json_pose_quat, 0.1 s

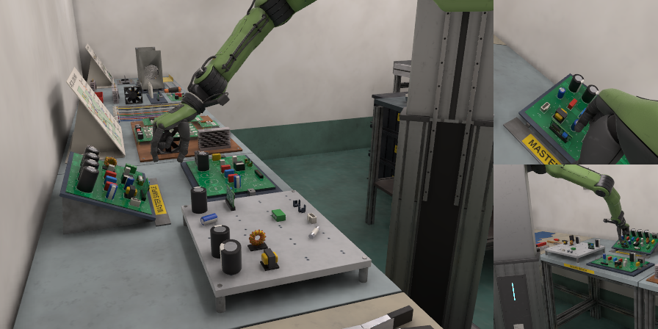R 333 -637 73, 21 -6 -98, 81 -55 21, 32, tips 15 15 124, 15 79 125, 6 43 74, -10 40 66. Base. Camera 1205 -19 414, -86 -40 -33, -41 91 -2
{"arm": {"position": [0.333, -0.637, 0.073], "rotation": [0.076, 0.877, 0.467, 0.078], "gripper": 0.032, "thumb": [0.015, 0.015, 0.124], "index": [0.015, 0.079, 0.125], "middle": [0.006, 0.043, 0.074], "ring": [-0.010, 0.040, 0.066]}, "base": [0.000, 0.000, 0.000]}

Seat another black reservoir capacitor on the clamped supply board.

{"arm": {"position": [0.360, -0.620, 0.077], "rotation": [0.097, 0.883, 0.453, 0.073]}}
